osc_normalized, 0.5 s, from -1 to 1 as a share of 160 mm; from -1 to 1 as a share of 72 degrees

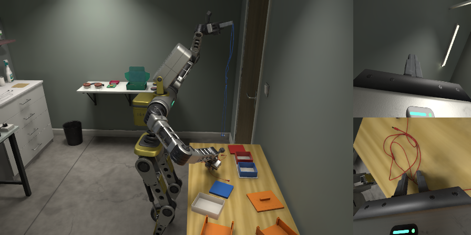R 371 -92 825, -2 58 -82, 86 -40 -31, 24. L 426 108 1660, 87 -42 25, -43 -90 -2, 0. Base. Camera 423 -1506 1801, -17 89 -41, 98 18 -1

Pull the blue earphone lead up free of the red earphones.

[0.011, -0.004, 0.062, 0.005, -0.006, -0.020, 0.56, 0.298, -0.448, -0.135, -0.008, -0.007, -0.056, 0.99, 0.000, 0.000, 0.000]
